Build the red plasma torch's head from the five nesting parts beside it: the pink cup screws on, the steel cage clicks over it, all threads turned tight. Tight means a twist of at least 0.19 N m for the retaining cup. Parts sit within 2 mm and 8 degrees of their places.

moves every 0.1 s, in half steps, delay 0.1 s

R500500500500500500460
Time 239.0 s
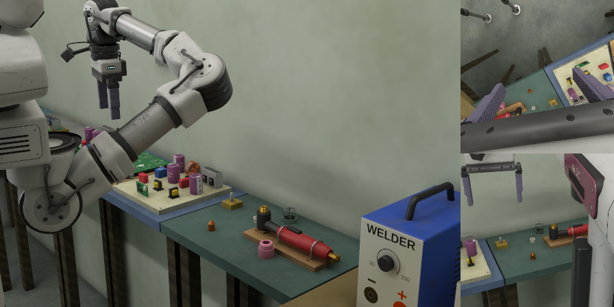C518 R431583596500600500460500592110e491554535

R507504504500500500460
R521512510500498500460
R541528522500498500460
R562548532500498500460
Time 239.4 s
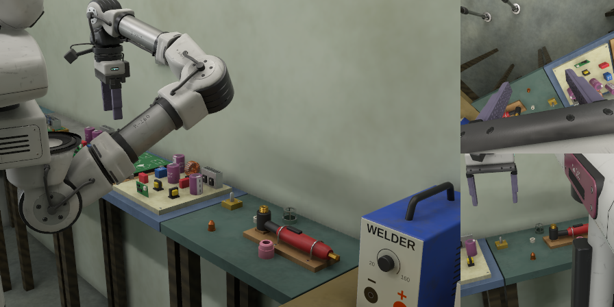C518 R434585597500600500459500591081e491555535

R574560540500496500460
R578566541500496500460
R580566543500496500470
R578566544500496500500
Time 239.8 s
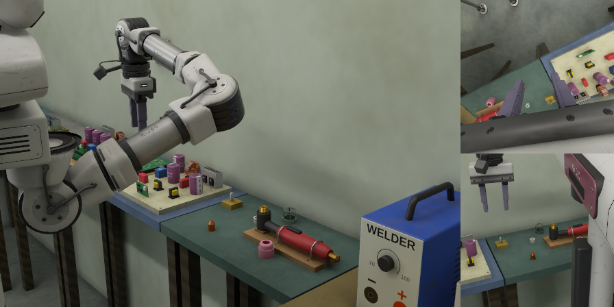C518 R449597605500600500457500590037e496564534

R578566541501494499500
R578566541
R578566541501496499500
R577566543500496500500
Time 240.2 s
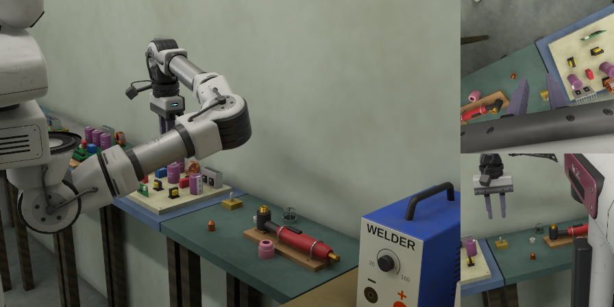C518 R465611614500600500454500589028e500573534

R577566543500496500500
R578566544501496499500
R580566543501496499500
R578566541500496500500
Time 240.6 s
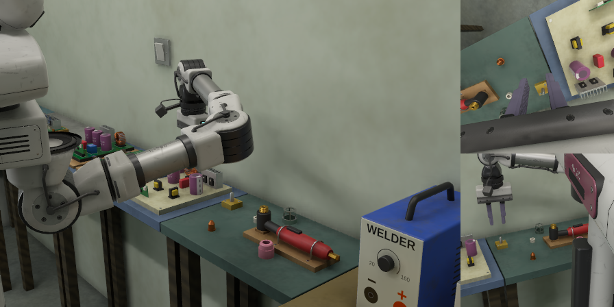C518 R481625622500600500452500588028e501581536

R576562541500496500500
R571560540501496499500
R556550532501496499500
R535538522
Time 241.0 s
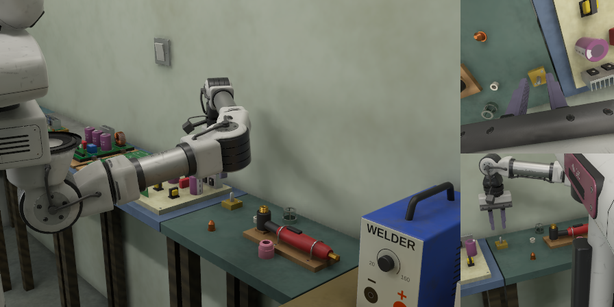C518 R497638630500600499449501586028e501588540

R517520512
R506508506
R501500501
hold
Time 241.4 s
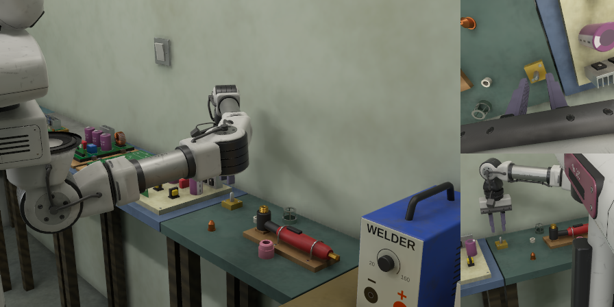C518 R500642632500600499448500586028e500591543

hold
R503506500
R508516500
R513534502
R516552502
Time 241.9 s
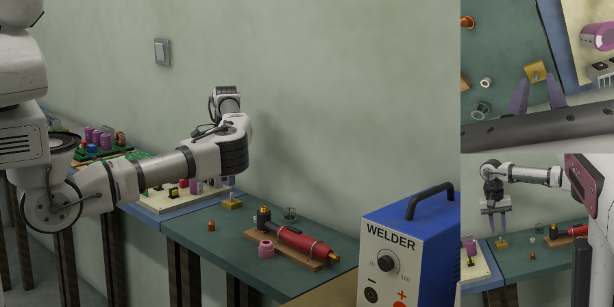C518 R501643632500600500448500586028e500592543

R511554503503500500500
R507540502503500500480
R503522500
R500510500
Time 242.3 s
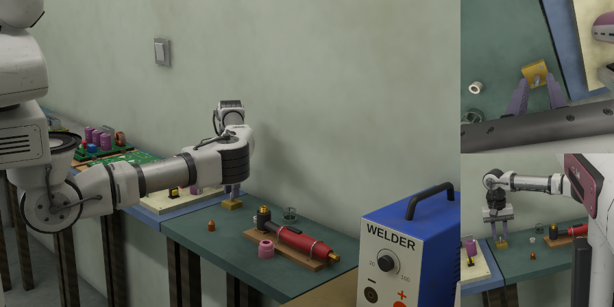C518 R503653633500600501449499586028e500597542

R500504500
hold
hold
hold
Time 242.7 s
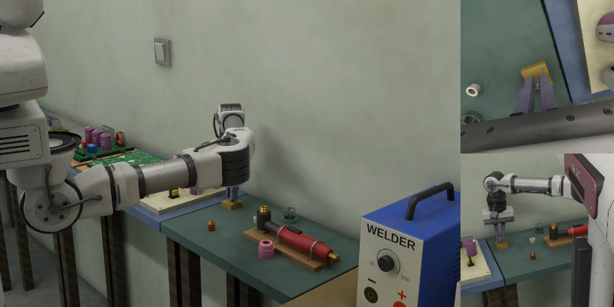C518 R503655633500600501449499586010e500597542

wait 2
R500484500
R502466496
R510444473
R521438447
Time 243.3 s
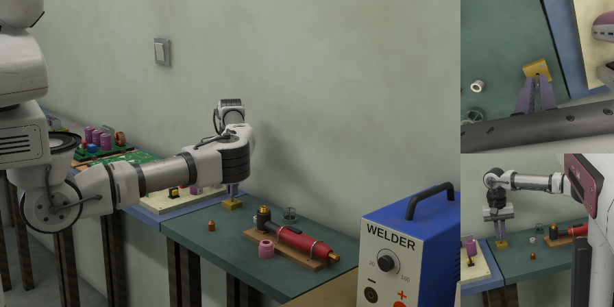C518 R504650632500600501449499586010e500596542

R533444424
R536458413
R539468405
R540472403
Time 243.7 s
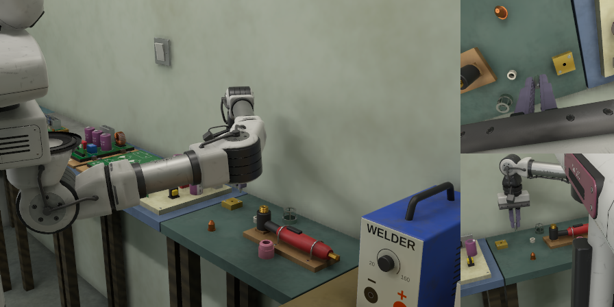C518 R510639616500600501449499586010e506590528

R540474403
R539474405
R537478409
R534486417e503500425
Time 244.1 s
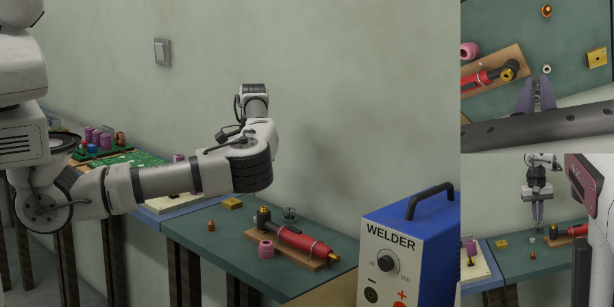C518 R518634596500600501449499586010e509588509

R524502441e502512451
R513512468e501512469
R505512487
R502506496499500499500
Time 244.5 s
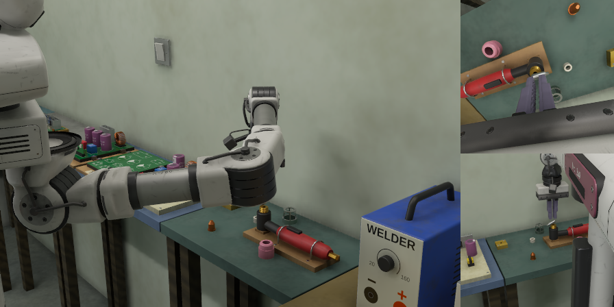C518 R522634586500600501449499586007e510589497

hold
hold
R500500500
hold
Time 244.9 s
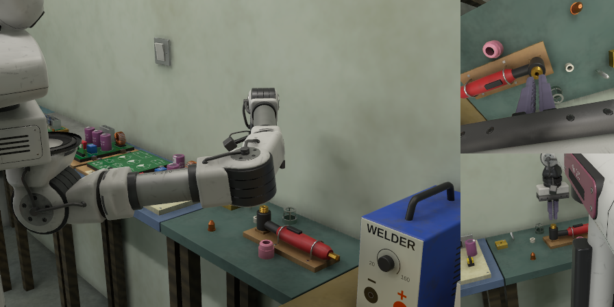C518 R522635585501600501448500586007e510589497

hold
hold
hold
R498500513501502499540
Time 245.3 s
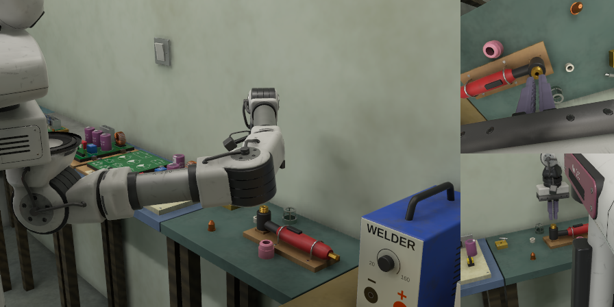C518 R522635585501600501448500586007e510589497

R497502531503506497540
R493510559503512494540
R490518582504514493540
R488524595504516490540
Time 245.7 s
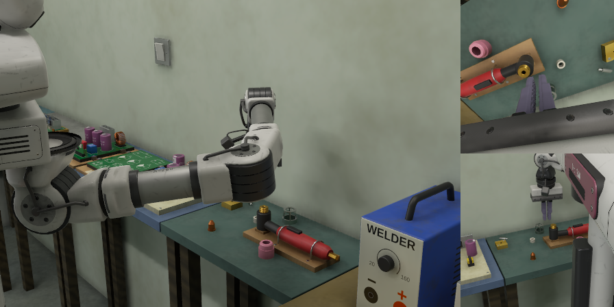C518 R521636594503600502454500589014e510589501

R488526597506518489531
R488526600506518489500
R488526600506518489500
R488528597503518489500
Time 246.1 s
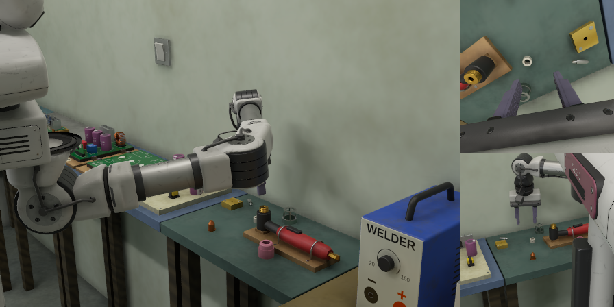C518 R519641614511599504465500594052e508589519

R488532595503518489500
R490542585503518489500
R493550568504516490500
R496546542504512493500
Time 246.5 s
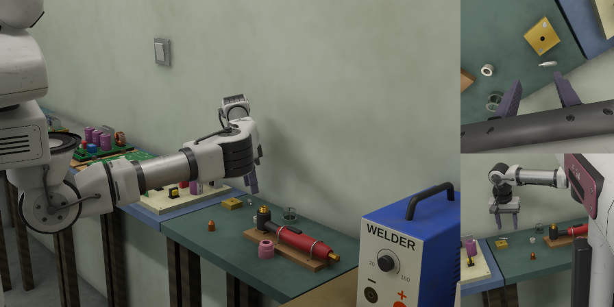C518 R517649632519598504477500597052e502591538

R498532518503508494500
R498518504
hold
hold
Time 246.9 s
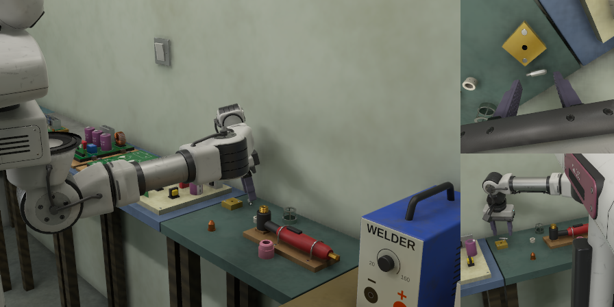C518 R517655636522597505482500598052e500595543

hold
R503504500500502500500
R503510500500506500500
R500514500
R499514501
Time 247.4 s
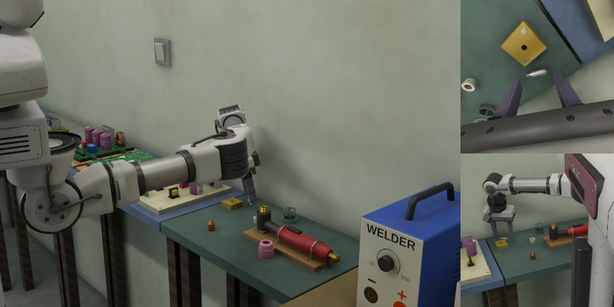C518 R517655636522597504484500599052e499595544

R500516500
R500516500500500500481
R500512500
R500506500
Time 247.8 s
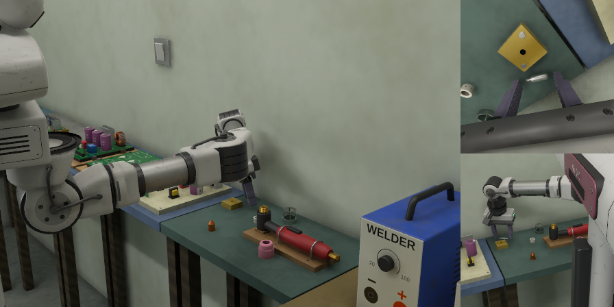C518 R517659636522597504484500599052e499597544

hold
hold
hold
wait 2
R499484499500494500500
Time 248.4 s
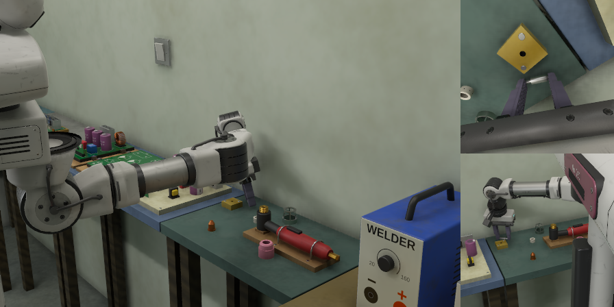C518 R517659636522597504484500599035e499597544

R496466493499488501500
R492452472500478500500
R486452447500468500500e530478436
R479470429500462500500e536492413
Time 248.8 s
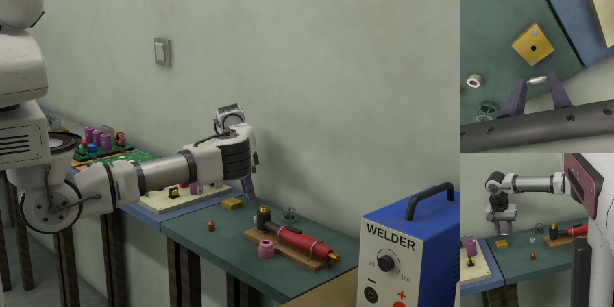C518 R516653632522597506473500596035e501594540

R475492419500462500500e533498407
R474510415499462501500e527502407
R474518415499462501500e522506407
R475522419499462501500e518514408
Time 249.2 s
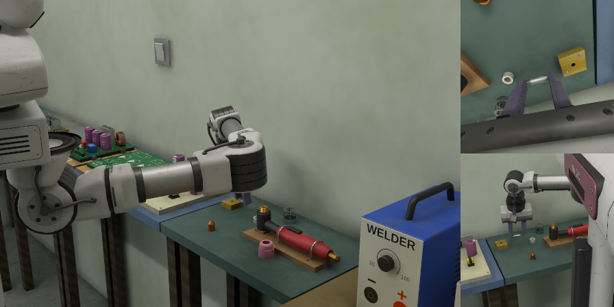C518 R510651616519597512448500586035e508593522

R476526423500464500500
R481528446500472500500
R489528469499480501500
R496518490499490501500
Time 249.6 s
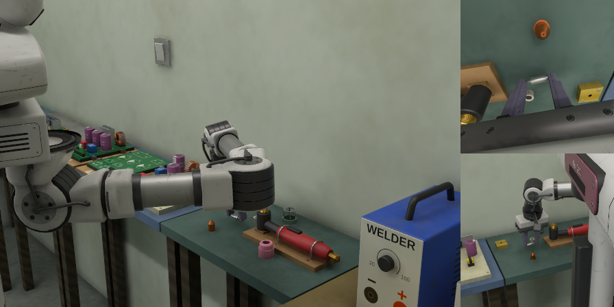C518 R506656603517597516430500572035e510595505

R499508496
hold
hold
R500504500
R500508500500500500510
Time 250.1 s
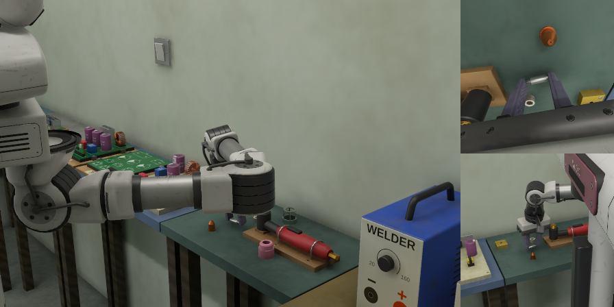C518 R506658602516597516428500570035e510597503

R500510500
hold
hold
hold
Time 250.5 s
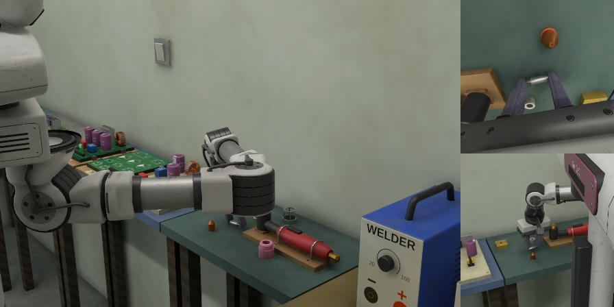C518 R506659602516597516428500570035e510597503

hold
hold
hold
hold
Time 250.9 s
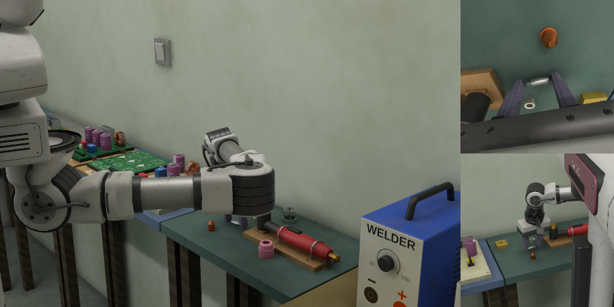C518 R506659602516597516428500570045e510597503

R500488500
R500478500500504500500
R500478500501514499500
R500488500503526497500
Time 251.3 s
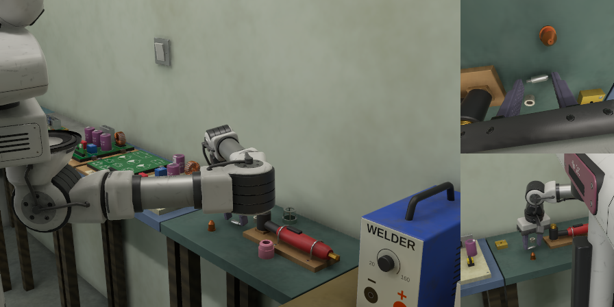C518 R506657602516597516429500570045e510596503

R500494500503534494500
R500496500504538493500
R500496500504540493500
R500496500504542493483
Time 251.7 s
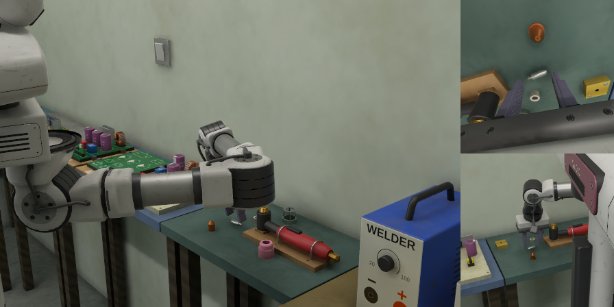C518 R506655602523596514446500584045e510594505

R500496500504540493500
R499496501502540493500
R500494500502540493500
R500494500502540493500
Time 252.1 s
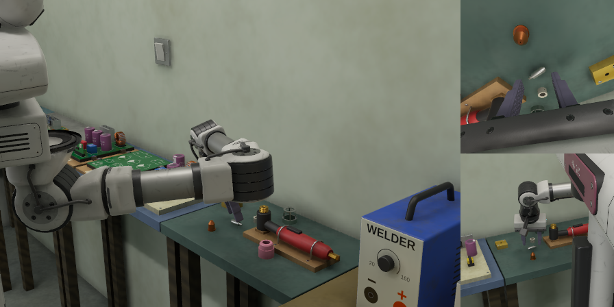C518 R506654602531595509472500596043e510592509

R500496500500540492500e495500532
R499496501500540492500
R500496503499540493500
R501496501499540493500
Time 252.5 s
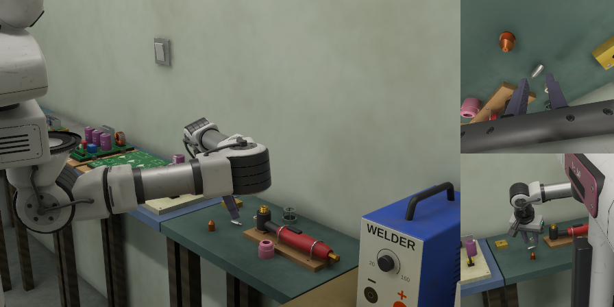C518 R506653602537593500501500600028e509592516

R500500500499540493500
R497502500499538493500e489488538
R499502501499538493500e486476541
R499502501497538491500e484464541
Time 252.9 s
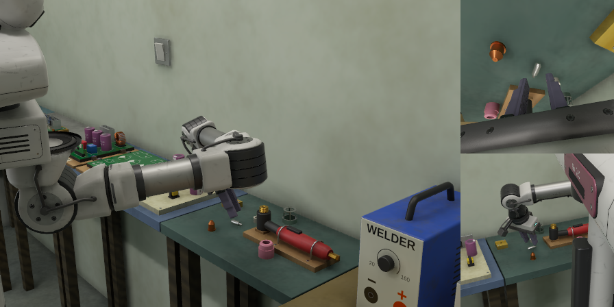C518 R506653602540591488529500596028e507590523

R499504501497534494500e482464539
R499504501497530494500
R500504500497526497500e487480527
R500502500497522497500e487478524
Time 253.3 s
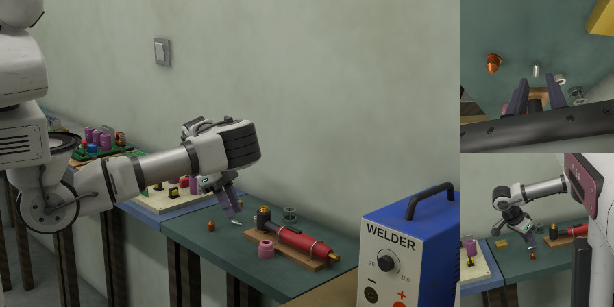C518 R505654603540589476552500586028e504584531

R500502500497520497500
R500502500497518497500
R500504500499518499500
R500502500499518499500
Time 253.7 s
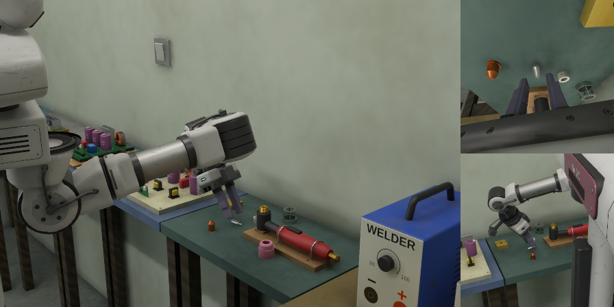C518 R505654603538587469564500577028e502582535

R500500500499512499500
hold
hold
R500506500
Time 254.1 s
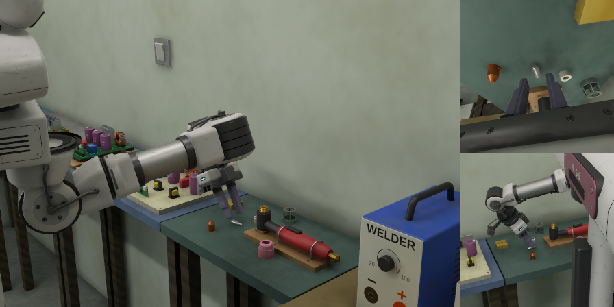C518 R505654603535587465570500571028e501583537

R500512500
R499514501
R500510500
R500512500
